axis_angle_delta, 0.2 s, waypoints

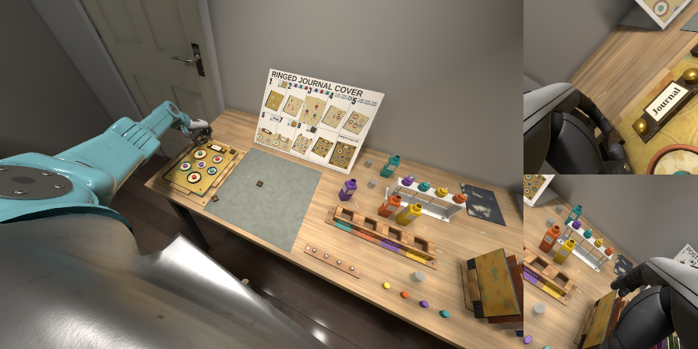R 400 -305 230, 0 0 -100, 100 0 0, 96, tips 15 -12 123, 21 106 124, 4 106 125. L 519 617 18, 1 0 -100, -100 -3 -1, 7, tips 20 -31 107, 18 -61 108, 7 -45 62. Base. Head 34 51. Camera 116 42 599, 52 35 -78, 56 -83 0

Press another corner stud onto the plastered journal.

right position: 0.0 0.0 0.0; rotation: 0.01 -0.95 0.30 0.1
left position: 0.0 0.0 -0.2; rotation: 0.47 0.87 0.11 0.2; gripper: 0.8; thumb: 0.0 0.1 0.0; index: 0.0 -0.1 0.0; middle: 0.0 0.1 0.1
